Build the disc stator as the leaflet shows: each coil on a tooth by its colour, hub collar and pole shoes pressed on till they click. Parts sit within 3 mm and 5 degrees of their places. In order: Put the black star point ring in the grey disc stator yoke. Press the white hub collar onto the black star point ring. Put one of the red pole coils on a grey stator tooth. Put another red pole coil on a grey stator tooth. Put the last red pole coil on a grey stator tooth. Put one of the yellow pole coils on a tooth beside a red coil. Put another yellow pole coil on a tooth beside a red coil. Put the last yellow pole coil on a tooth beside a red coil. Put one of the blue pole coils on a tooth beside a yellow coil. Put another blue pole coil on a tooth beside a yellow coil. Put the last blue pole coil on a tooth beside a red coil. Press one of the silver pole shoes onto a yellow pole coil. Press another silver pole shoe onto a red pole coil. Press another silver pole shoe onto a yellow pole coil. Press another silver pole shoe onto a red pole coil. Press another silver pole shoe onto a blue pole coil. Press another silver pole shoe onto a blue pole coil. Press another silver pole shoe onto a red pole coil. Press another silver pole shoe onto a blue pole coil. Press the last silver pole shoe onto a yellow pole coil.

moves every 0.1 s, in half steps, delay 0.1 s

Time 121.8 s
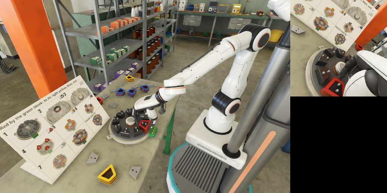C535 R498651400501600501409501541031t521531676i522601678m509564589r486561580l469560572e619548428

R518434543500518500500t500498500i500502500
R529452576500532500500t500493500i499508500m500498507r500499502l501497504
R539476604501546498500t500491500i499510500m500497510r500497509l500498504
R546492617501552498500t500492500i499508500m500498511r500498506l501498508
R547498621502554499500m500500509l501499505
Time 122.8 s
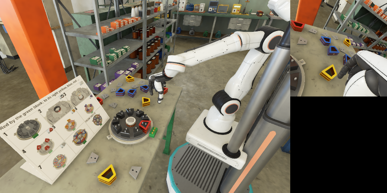C535 R517641451500600498465502594046t521520676i521613678m509562605r486558590l469556582e634550427

R545516618505554497500
R545518618505552497500r500499502l500499502
R546520617504552499500
R543526607504548499500
R536530593505542497500l501500500
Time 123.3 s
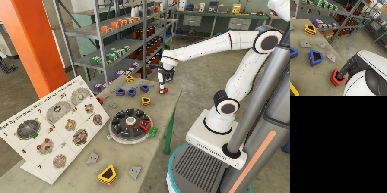C535 R528644479499600498509502600046t521520676i521613678m509561605r486557594l469556584e627549423

R526528565505530497500
R516524538505518497500
R507514517
hold
hold
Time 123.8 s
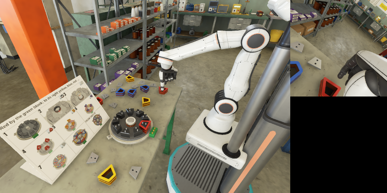C535 R534651495500600500532500595046t521520676i521613678m509561605r486557594l470556584e617548425

hold
hold
hold
R502502501
hold
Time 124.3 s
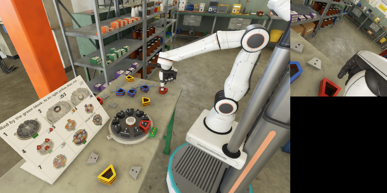C535 R534651495500600500532500595046t521520676i521613678m509561605r486557594l470556584e617548425

hold
hold
R495510503t500506500i500495500
R489522503499500502500
R491528501i500495500
R498528501t500504500i500495500
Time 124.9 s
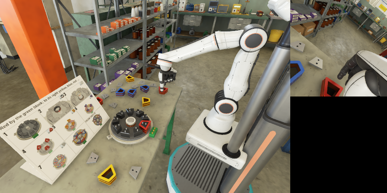C535 R532654495500600500532500595040t521524676i521609678m509561605r486557594l470556584e615548426

R502522501t500504500i500495500
R502514501t500504500i500495500
Rt500504500i500495500
Rt500504500i500494500
Rt500504500i500494500
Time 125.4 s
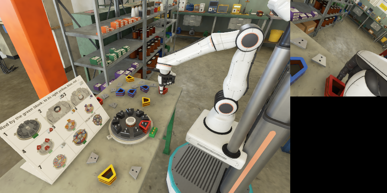C535 R532659495499600500532500595030t521530676i521601678m509561605r486557594l470556584e612548427

Ri500495499
Rt501513498i502486497m500500496r500501497l500500497
Rt502522495i503477494m500499495r500500496l501500496
Rt502525494i503476493m500500495r500500496
Rt502526494i503475493m500500495r500500496l501501496
R500494500m500500495r500500496
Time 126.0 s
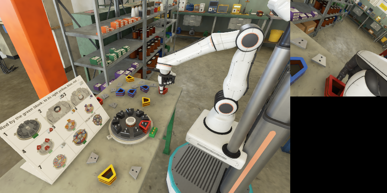C535 R532659495499600500532500595027t521532676i522599678m509561600r486557590l470556581e612548427

R499480496i503475493m500500496r500501496l501501497
R495466488500498500500m500500496r500501496l500501497
R479448466500492500500m500500496r500501496l500501497
R459436442498488499500m500501496r499501496l500501497
R445436418498484499500
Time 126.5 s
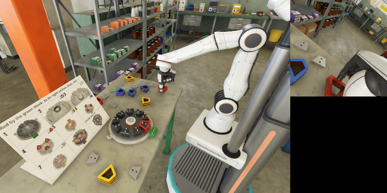C535 R530652492499600500529500596027t521532676i521599678m509561593r486558584l470558575e615548426

R440444409498482499500m500502498r499501497l500501498
R440454409498482499500
R442462415498484499500m500501498r500502498l500501499
R458474439496488499500
R474484463496492501500
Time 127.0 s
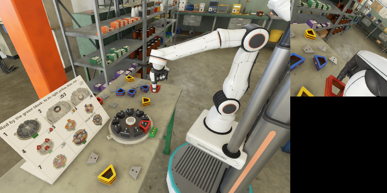C535 R514638468500600501515499599028t521532676i521598678m509564589r486559580l469559572e614548426

R490494484
R499496496498498501500
R502498501
hold
B500500501
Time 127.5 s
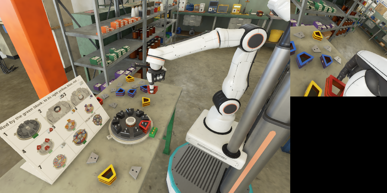C535 R511636463500600500511500599028t521532676i521598678m509564589r486560579l469560572e613548426

B502502510
B506506527
B510510543
B512512554
B513513558
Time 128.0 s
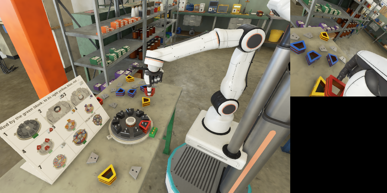C535 R502636451500600499501501600028t521532676i521598678m509564589r486560579l469560572e607548424

B512512555
B510510546
B507506531
hold
hold
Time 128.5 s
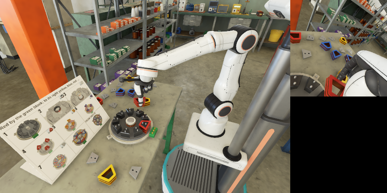C535 R491636429500600500485500599028t521532676i521598678m509564589r486560579l469560572e599548421

hold
hold
R499498502
R489500501
R473504498500502500500
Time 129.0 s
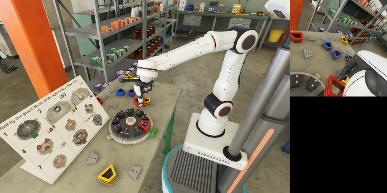C535 R491636430500600500485500599028t521532676i521598678m509564589r486560579l469560572e598548420

R453512498499506502500
R438518498499506502500
R451520497499504502500
R473516500
R491508501
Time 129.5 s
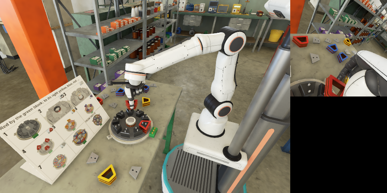C535 R479640429500600500489500599028t521532676i521598678m509564589r486560579l469560572e586549418

hold
hold
R502496501
R500498500
R498504499
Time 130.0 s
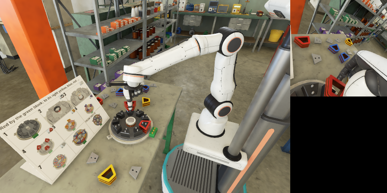C535 R477641429499600499489500599028t521532676i521598678m509564589r486560579l469560572e584549418

R496510499
R498514499
R502516501
R504516501
R501518502
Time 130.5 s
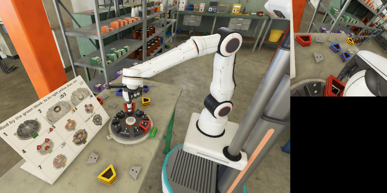C535 R477645428499600499489500599028t521532676i521598678m509564589r486560579l469560572e583549417

R499524502
R502528501
R502524501
R502516501
R502508501
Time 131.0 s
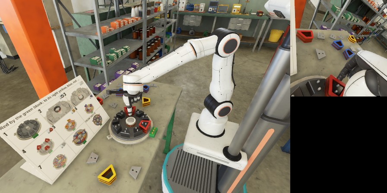C535 R476652428499600499489500599028t521532676i521598678m509564589r486560579l469560572e580550417

hold
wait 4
R504496501
hold
hold
hold
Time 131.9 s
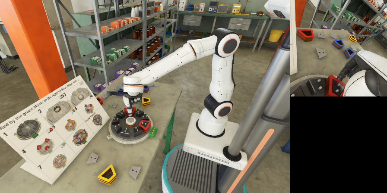C535 R477653428499600499489500599028t521532676i521599678m509564589r486560579l469560572e580550417

Rt501513498i502487498
R502494501t501500500i500499500
R502482501t500499500i500501500
R499468502t500498500i500501500
R491446508500496500500t500498500i500501500
R478434516500488500500t500497500i500504500m500499502r500499501l500499501
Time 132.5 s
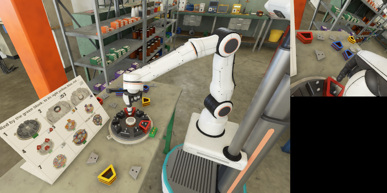C535 R476649428499600499489500599031t521530677i521601678m509564589r486560579l469560572e581550417

R448448534500468500500t500492500i500509500m500499508r500499505l501497504
R418472550500452500500t500491500i500511500m500499508r500498505l502496506
R405490559500446500500t500494500m500500509r500498510l501498507
R402500560501444502500m500500508
R402508560501444504500m500500507r500500506l501499503
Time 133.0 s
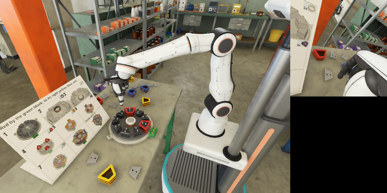C535 R457639439501600499453502588046t521520677i521612678m509562599r486557589l470556580e578550419

R405512559501446504500r500500503l500500502
R405518559501446504500r500500503l500500503
R407522557500448506500m499500501
R415528553500452506500l501500502
R430530545500460508500
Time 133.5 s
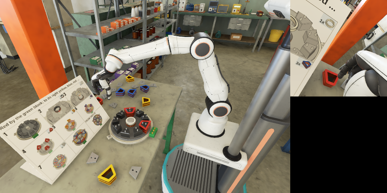C535 R428645456503600500413503549046t521520677i521613678m508562605r486557594l470555584e558559428

R455528530500474508500
R478522516500488506500
R494512506
hold
R502500499
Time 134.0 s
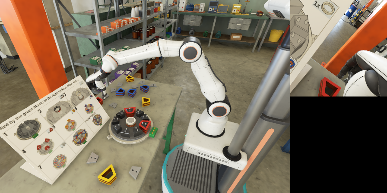C535 R421651460501600500407501537046t521520677i521613678m508562605r486557594l470555585e552563432

hold
hold
R502498501
R501504498t500506500i500495500
R498516493
R496526493t500505500i500495500
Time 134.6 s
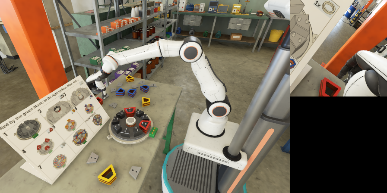C535 R421651460500600500407500538045t521521677i521612678m508562605r486557594l470555585e552562432

R499534498t500504500i500494500
R502530501499500502500t500504500i500494500
R502518501t500504500i500494500
R502506501t500505500i500494500
Rt500505500i500494500
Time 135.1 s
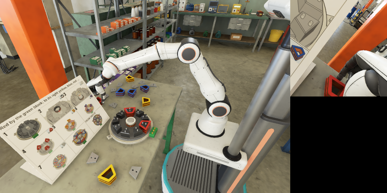C535 R420659459500600500407500537033t521529677i522603678m508562605r486557594l470555585e550564432

Rt500499500i499493500
Rt501505499i500494499r500500499
Rt501515497i501485496m501500496r500500496l500501497
Rt502525494i503478493m501500495l501500496
Rt502527494i503476493r500500496l501501496
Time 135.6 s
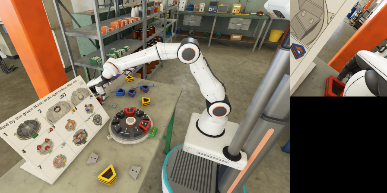C535 R420659459500600500407500537028t521531677i521599678m509562603r486557592l470556583e550564432

Rt502527494i504475494m500500495r500500496l501501496
R502494501r500500496
R502486501i503475493m500500496r500501496l500501497
R502474501m500500496r499501496l500501497
R511454497
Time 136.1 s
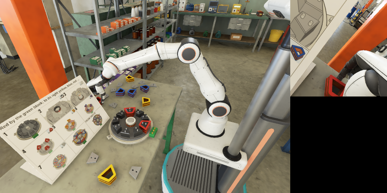C535 R420658459500600500407500537027t521532677i522599678m509562596r486558585l470558577e550564432

R526432489500498500500m500500496r500501496l500501497
R545418476500496500500m500501496l500501497
R563414465500494500500
R575416454501490498500m500501498r499502498
R576420444501484498500
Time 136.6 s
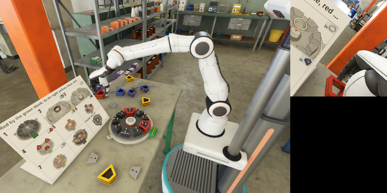C535 R431639453499600500406499534028t521532677i521598678m509563590r486559581l469559573e563556429

R575428433499478498500
R573438426499472498500
R570452415499464498500
R565466405497456497500
R556482398497450495500
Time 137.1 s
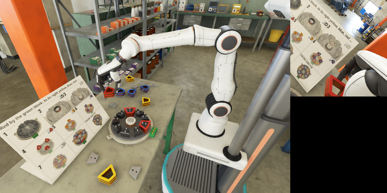C535 R451623433498600501400498508028t521532677i521598678m509564589r486560580l469559573e586549423

R547500393499444496500
R540522391497440497500
R530544394495440496500
R522560408496446499500t501526494r500501499
R511570428496458499500
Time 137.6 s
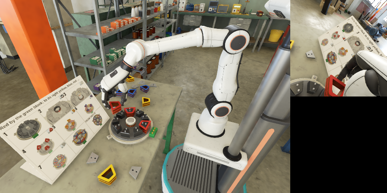C535 R461628404500600501410500457028t521532677i521598678m509564589r486560580l469559573e592548421

R506566454494472498500
R503548478496486499500
R504526495
R502510501
hold
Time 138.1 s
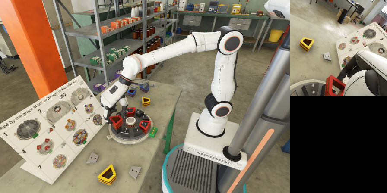C535 R463641395501600500419501441028t521532677i521598678m509564589r486561580l469559572e586549421

R502498501
hold
R504502499498498499500
R505508497
R502514499498498499500
R502516499
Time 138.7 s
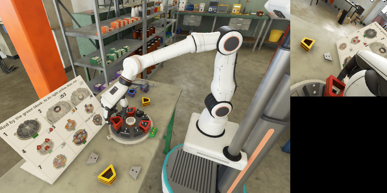C535 R463643395501600499420500440028t521532677i521598678m509564589r486561580l469559572e585549421

R504518501
R504518501
R501520502
R502526501
R502526501
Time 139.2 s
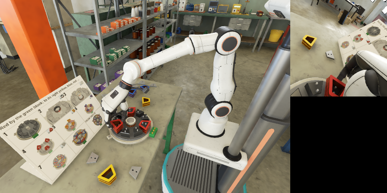C535 R463648395501600499420500440028t521532677i521598678m509564589r486561580l469559572e583549421

R502520501
R502512501
R502504501
hold
hold
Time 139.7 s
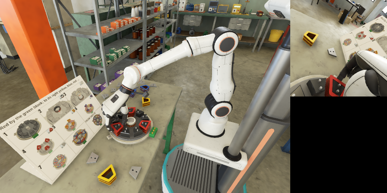C535 R463654395501600499420500440028t521531677i521599678m509564589r486561580l469559572e581550421

Rt500513497i502487497
R502494501t501500500i500499500
R502482501t500499500i500501500
R503466505500502500500t500499500i500501500
R504446520500512500500t500499500i500502500
R504436541500524500500t500498500i500503500m500500501r500500501l500500501
R506452571500540500500t500493500i500509500m500499507r500496504l500498505
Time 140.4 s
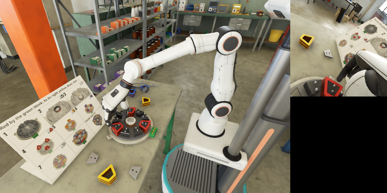C535 R463645397501600499416500445032t521529677i521601678m509564589r486561580l469559572e585549421

R506476596500556500500t500490500i500511500m500499508r500497509l500498504
R507490607500564500500t501493500m499500509r500499506l501498508
R507494609502564501500i501504500m499500508r500500504l501500505
R507496609504564499500m500499507r500500503l500501504
R508498609504566499500r500500503l500500502
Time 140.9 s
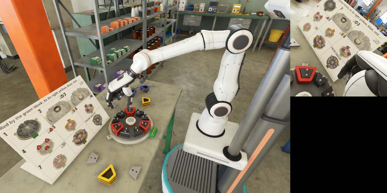C535 R464640427500600497400500504046t522520677i521613678m509562603r486557589l469557582e597548421

R507498609504564499500m500500502r500500503
R507500609504564499500r500500503l501499501
R507504609505564497500r500500503l501499501
R505504608505564497500l501499501
R505504608504564499500l501499501
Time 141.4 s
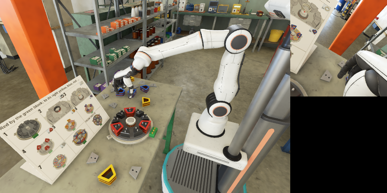C535 R466640453499600497417501556047t522520677i522613678m509562605r486557593l470556584e595548422

R507506609504564499500l500500501
R507508609505564497500
R507508609505564497500
R505508606503566497500
R507510609503566497500
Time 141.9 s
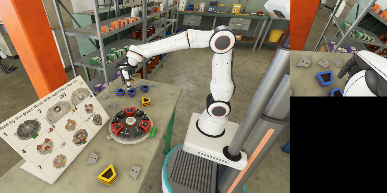C535 R467641483498600498465501594047t522520677i522613678m509562605r486557594l470556585e583550426

R507512609503564497500
R507514609503564497500
R507514609503566497500
R507516607501566496500
R504518602501560498500
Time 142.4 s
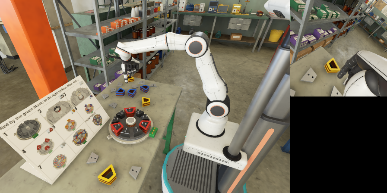C535 R468644513499600499527501596047t522520677i522613678m509562605r486557594l470556585e561559438

R504518595501556498500
R505520585501552498500
R506524575501546498500
R504524556501532498500
R503522532501518498500
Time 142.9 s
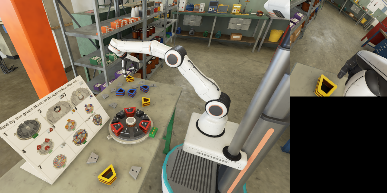C535 R469649538499600499571501571046t522520677i522613678m509562605r486557594l470556585e539584458

R502514513501508498500
hold
R502498501502500501500
hold
hold
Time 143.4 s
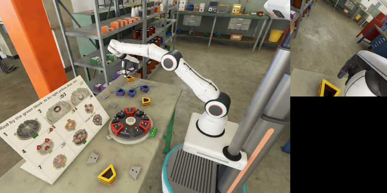C535 R469651540500600500573500568046t522520677i522613678m509562605r486557594l470556585e537588460

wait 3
R501498498
hold
hold
R492498500
R484498499
R488500498
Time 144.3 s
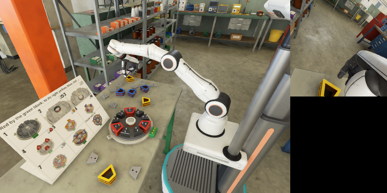C535 R468651540500600500573500568046t522520677i522613678m509562605r486557594l470556585e536589460

hold
hold
R501510498t500503500i500497500
R501520498t500505500i500495500
R501528498t500505500i500495500
